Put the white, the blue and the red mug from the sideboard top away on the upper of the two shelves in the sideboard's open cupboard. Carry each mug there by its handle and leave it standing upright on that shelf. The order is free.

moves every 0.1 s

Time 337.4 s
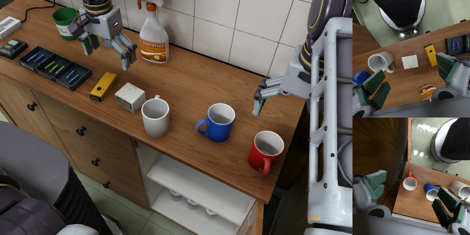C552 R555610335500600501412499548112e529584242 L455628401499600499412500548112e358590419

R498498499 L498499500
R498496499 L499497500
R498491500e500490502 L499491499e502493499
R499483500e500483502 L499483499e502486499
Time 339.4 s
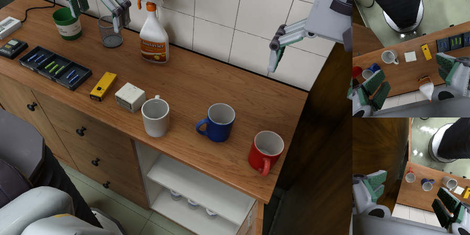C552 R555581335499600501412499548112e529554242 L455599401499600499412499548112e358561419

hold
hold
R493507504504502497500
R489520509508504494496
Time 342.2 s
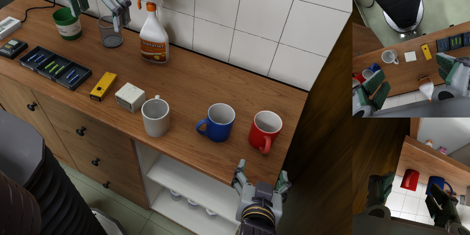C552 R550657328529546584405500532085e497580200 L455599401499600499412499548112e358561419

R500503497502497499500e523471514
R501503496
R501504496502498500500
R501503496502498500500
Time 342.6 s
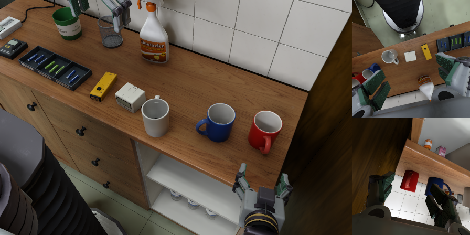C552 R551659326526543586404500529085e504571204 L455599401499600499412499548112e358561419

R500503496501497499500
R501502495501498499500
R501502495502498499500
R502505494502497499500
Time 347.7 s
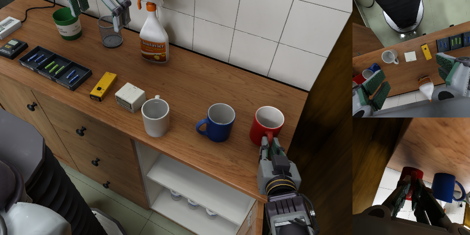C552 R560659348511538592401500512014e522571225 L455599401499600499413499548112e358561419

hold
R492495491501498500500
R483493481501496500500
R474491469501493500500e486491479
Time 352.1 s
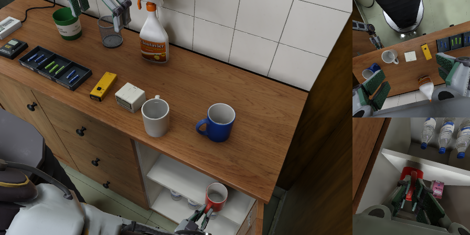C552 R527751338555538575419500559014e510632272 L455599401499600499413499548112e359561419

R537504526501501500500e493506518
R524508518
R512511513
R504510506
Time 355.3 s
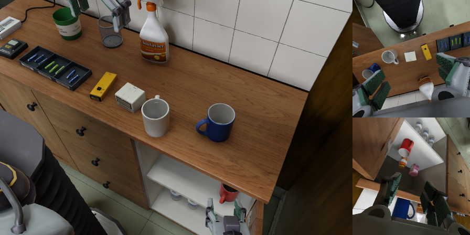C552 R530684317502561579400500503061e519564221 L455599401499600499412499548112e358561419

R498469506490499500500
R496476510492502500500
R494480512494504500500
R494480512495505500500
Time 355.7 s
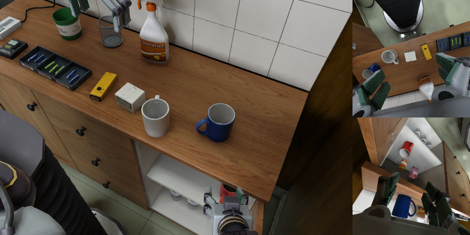C552 R529674321504570572400500506066e514557216 L455599401499600499412499548112e358561419

R493480512495505500500
R493481512494505501506
R493483514495506501500e498508496
R493485516496507501500
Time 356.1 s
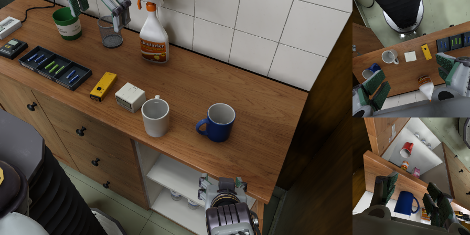C552 R527667327509575566401500514072e510561211 L455599401499600499412499548112e358561419

R493485517496508500500
R493485517496508500500
R493484516496508500500
R492484518496510501505
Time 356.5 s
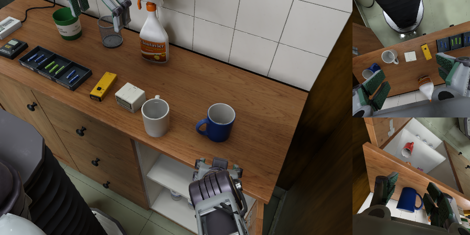C552 R524661334516579559403500525074e512565212 L455599401499600499412499548112e358561419

R489480527496515502500e521510524
R487475536495519502504e530512539
R485474539495520502500
R485476538495520502500
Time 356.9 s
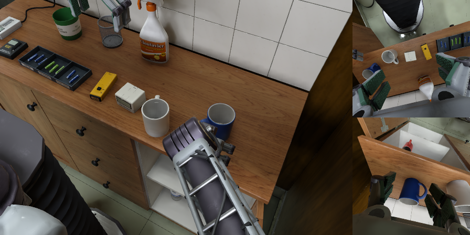C552 R519652348527584548413500550081e522570225 L455599401499600499412499548112e358560419

R487480532496519502500
R490484524497515502500
R492488516498510501503
R495493509499505501500
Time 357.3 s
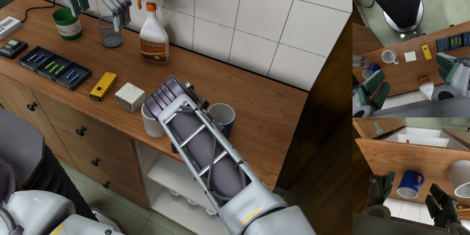C552 R516647357533586538424500565084e530574243 L455599401499600499413499548112e358560419

R497496505500503500500
R498497502500501500500
hold
hold
hold
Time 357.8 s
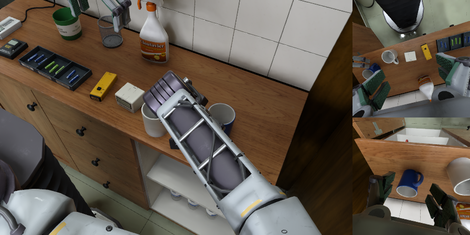C552 R516646358533587537425500566084e531574245 L455599401499600499412499548112e358560419

R491497507503500497481
R482495515507500493460
R474496521511500489460
R473499523514500487460
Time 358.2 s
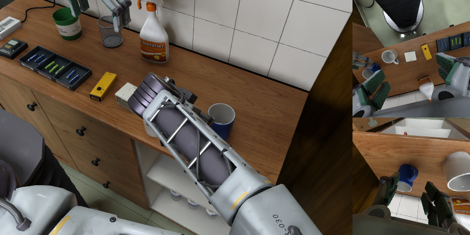C552 R510646364541580545425501567053e533577252 L455599401499600499412499548112e358560419

R477506519516499487460
R485512513515499487478
R491517507514500487482
R497521503514500487500e499519517
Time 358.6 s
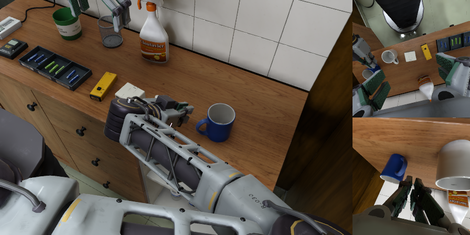C552 R503650370553560559425500566002e534585262 L455599401499600499412499548112e358560419

R502525500514499488500e498517512
R508524502510499491500
R511520505506499495500
R512513508503500497500
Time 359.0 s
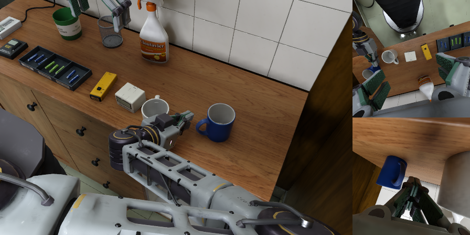C552 R506661371559544568425500566000e533591266 L455599401499600499412499548112e358560419

R510508507
R508504496
R507502483
R508503474
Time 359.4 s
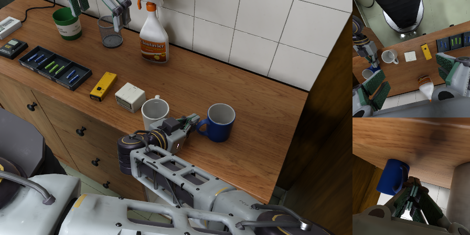C552 R510664370560542568425500566000e533591264 L455599401499600499412500548112e358560419

R509504472
R505502477
R498498484
R488492485
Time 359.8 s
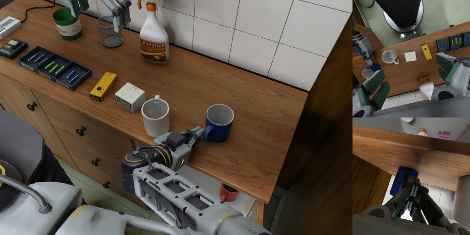C552 R513665361560542568425500566000e532588255 L455599401499600499412499548112e358560419

R481488482
R484488480501499499500
R494492482502498498540
R505498486502498498540
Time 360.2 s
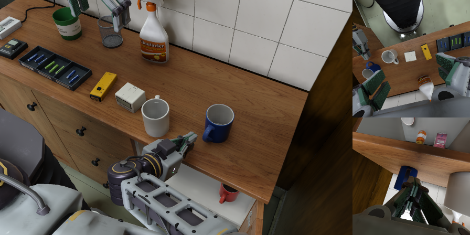C552 R508661353559541569424500565000e531587249 L455599401499600499412500548112e358560419

R511502490502499498540
R510502494502499498540
R506501497502499499540
R502499499501500499532
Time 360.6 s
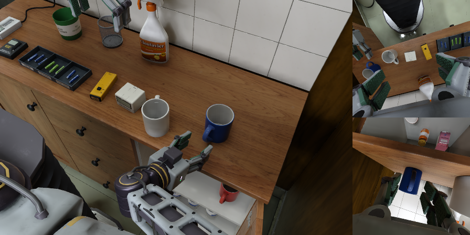C552 R512663350559538571423500564066e530585245 L455599401499600499412499548112e358560419

R499498499500500500500
hold
hold
R504501510500500500468
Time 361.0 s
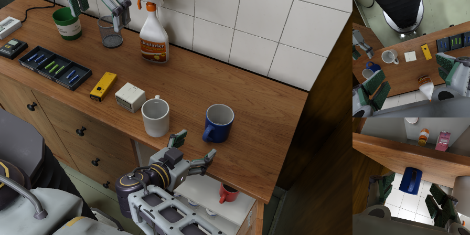C552 R512662350559538571423500564084e530584244 L455599401499600499412499548112e358560419

R509503519500499500460e504503516
R511505521500499499460
R510504517500500500461
R506503509500500500500
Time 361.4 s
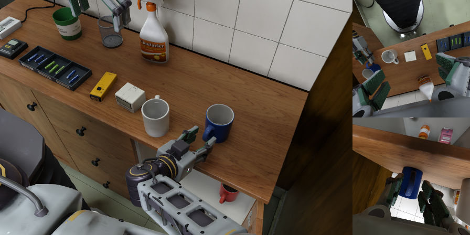C552 R516665358559538572423500563037e531586250 L455599401499600499412499548112e358560419

hold
hold
R498498499500500500464
hold
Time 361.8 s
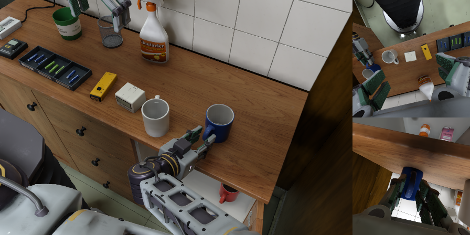C552 R517665358559537572422500563028e531586251 L455599401499600499413499548112e358560419

R499498500
hold
hold
R499495500
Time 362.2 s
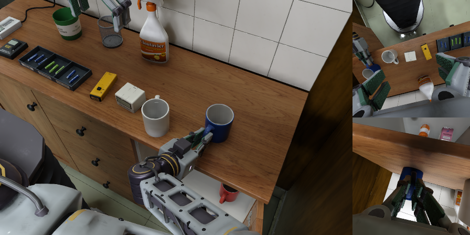C552 R517665359558538572422500563014e531586251 L455599401499600499412499548112e358560419

R499490500
R499484500
R498483499
R499487499
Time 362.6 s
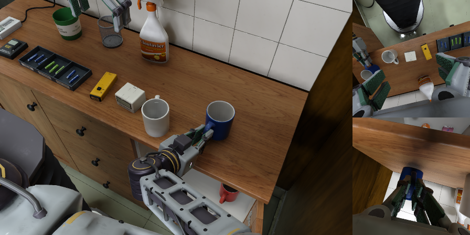C552 R517661359558538572422500563014e531584248 L455599401499600499413499548112e358560419

hold
R499497500
R499498500501500499500
R498498498501499499500
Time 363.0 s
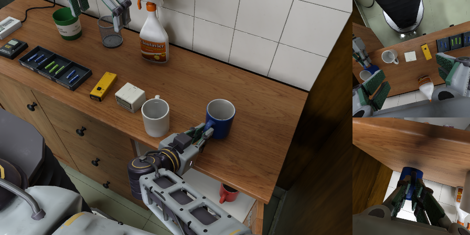C552 R517660359558538572422500563014e531584248 L455599401499600499412499548112e358560419

R494496490501496499500
R488494480501491499500
R482493469501486499500
R479492463500483499500
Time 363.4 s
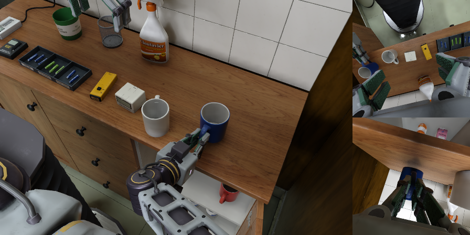C552 R513659352549537579415500553014e528579237 L455599401499600499413499548112e358560419

R479493462500483499500
R480495465501484500500
R481497467501485500500e476477466
R481498468500485499500e479475474
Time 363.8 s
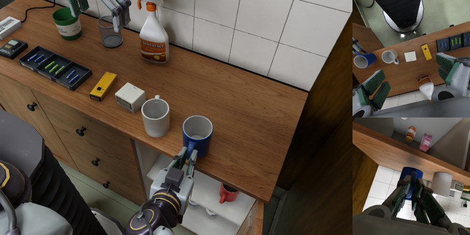C552 R505657337529537588405500531014e518567219 L455599401499600499412500548112e358560419

R481501469500486499500e486477486
R480506468500486500500e494477496
R481507469501487500500
R480517469500487500500
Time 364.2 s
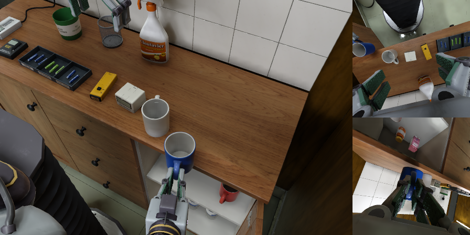C552 R498659324511537592401500512014e514557215 L455599401499600499412499548112e358560419

R481528470500489500500
R484540478501493500500
R489549488501498500500
R494552498500503500500
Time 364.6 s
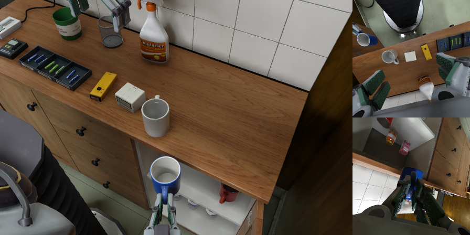C552 R492675314501537593400500501014e520566222 L455599401499600499412499548112e358560419

R498549505500506500500
R501546509500507500500
R503547513500508500500
R505548516500509500500
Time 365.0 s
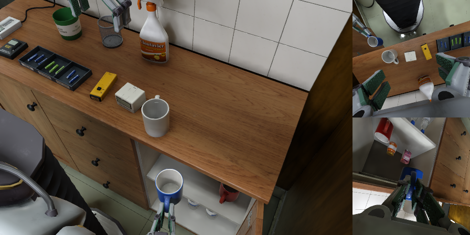C552 R492697318510537592401500511014e526587237 L455599401499600499413499548112e358560419

R509550522501510500500
R512551526500511500500
R514551531500512500500
R516549534500512500500
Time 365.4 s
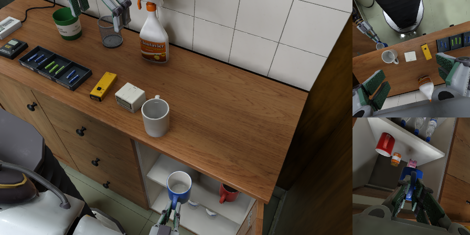C552 R497719328525537589404500527014e524609252 L455599401499600499412499548112e358560419

R518546536500511500500
R521543538500511500500
R522540541501512500500
R523538542500512499500e473535537
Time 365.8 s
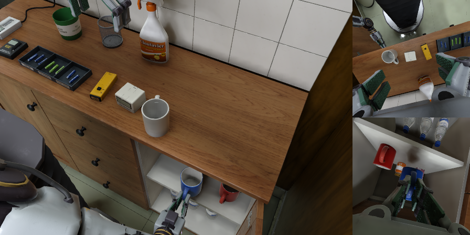C552 R505739344539537584409500542014e515627266 L455599401499600499412499548112e358560419

R521535539500510500500
R519530533500508500500
R514524523500506500500
R509517515
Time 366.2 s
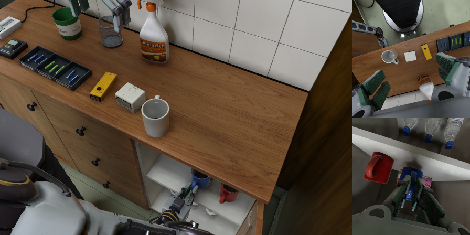C552 R513753359548537579415500552014e503639279 L455599401499600499412499548112e358560419

R505511507
R504506503
R502502502
hold
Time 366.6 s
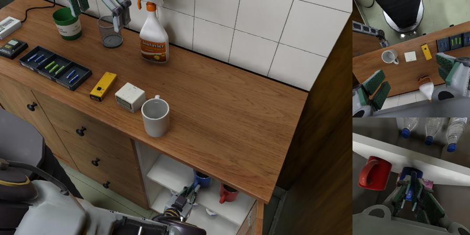C552 R515757361549537579415500553014e498642282 L455599401499600499412499548112e359560419

hold
R500498499500500499524 L497500501500500500496
R500498499500500500500 L492506507501500499500
R499498498500500500525 L485514515503501497488
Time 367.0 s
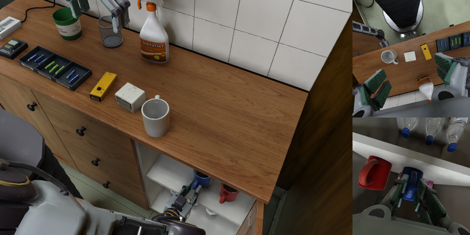C552 R515757361549537579415500553034e498642282 L454600402499600500413499548108e357561419

R493493490 L476524525505501496500
R487488481499499500504 L470530531506501496489
R485480477498499501500e523483482 L470530530506501497500
R487473480497499502500 L475525526506501497500
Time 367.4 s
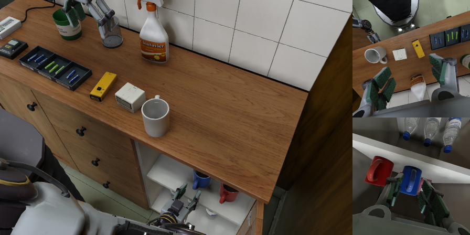C552 R511753355548539578415501552047e504638276 L443612413505600507413500550090e342567422

R487469482496498503500 L478524524505501497490
R488465483496497503500 L478524524505501497500
R488461484495497503500 L476524525505501497500
R489459485495497503503e525466479 L475524525505500497491
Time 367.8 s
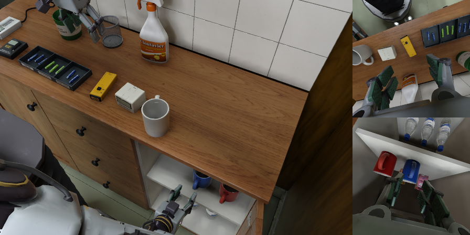C552 R506739347544547577413500550047e516626266 L434622424509598515414500551080e329571422

R487456484494497503503e524463479 L473527527506500497500
R486452482494496503500e522460475 L472529530506501497500
R485449482493496504500e519458472 L472530530506501497492
R484445484492495504500e515455469 L473528529506501496500
